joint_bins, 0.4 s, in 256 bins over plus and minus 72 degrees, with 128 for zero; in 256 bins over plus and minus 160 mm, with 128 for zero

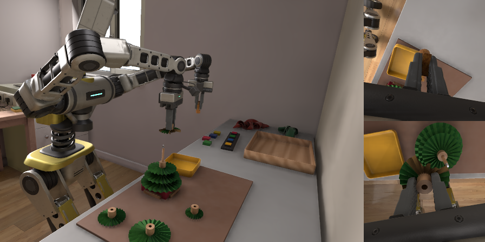R joints 126 15 -112 85 -55 83 -119, 443 -39 239, 0 0 -100, 0 -100 0, 23. L joints 118 47 -101 85 108 -101 133, 478 267 259, 0 0 -100, 100 9 0, 9. Torso joints 374. Base. Camera 688 -790 471, -25 93 -26, 96 28 7

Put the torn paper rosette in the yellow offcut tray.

119 101 128 103 130 125 131 46 128 128 128 128 128 128 128 19 129 128 128 128
